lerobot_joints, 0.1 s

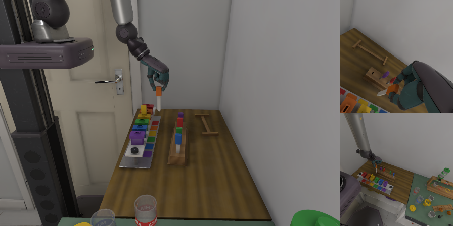R joints 5 38 0 135 2 -29 -1, 432 -21 223, -1 -1 -100, 99 -11 -1, 8, tips 15 31 124, 16 62 125, 6 44 63, -10 41 57, -22 41 51. Torso joints 947. Camera 438 -843 493, 4 91 -42, 100 -4 1
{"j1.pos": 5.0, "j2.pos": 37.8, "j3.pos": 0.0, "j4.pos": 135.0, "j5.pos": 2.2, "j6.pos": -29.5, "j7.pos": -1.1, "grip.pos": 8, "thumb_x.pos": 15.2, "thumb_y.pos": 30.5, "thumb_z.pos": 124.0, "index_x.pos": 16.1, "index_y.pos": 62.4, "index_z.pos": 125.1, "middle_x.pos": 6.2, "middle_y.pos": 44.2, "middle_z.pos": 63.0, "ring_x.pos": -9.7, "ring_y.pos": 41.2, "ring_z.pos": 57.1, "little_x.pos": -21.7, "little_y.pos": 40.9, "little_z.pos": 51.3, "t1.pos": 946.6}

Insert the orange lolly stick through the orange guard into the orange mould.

{"j1.pos": -8.2, "j2.pos": 36.6, "j3.pos": 0.2, "j4.pos": 142.1, "j5.pos": 16.2, "j6.pos": -34.9, "j7.pos": -2.2, "grip.pos": 0, "thumb_x.pos": 16.3, "thumb_y.pos": 42.8, "thumb_z.pos": 119.7, "index_x.pos": 17.8, "index_y.pos": 49.6, "index_z.pos": 121.0, "middle_x.pos": 6.2, "middle_y.pos": 45.2, "middle_z.pos": 63.1, "ring_x.pos": -10.7, "ring_y.pos": 42.2, "ring_z.pos": 56.1, "little_x.pos": -21.7, "little_y.pos": 41.9, "little_z.pos": 51.3, "t1.pos": 946.6}
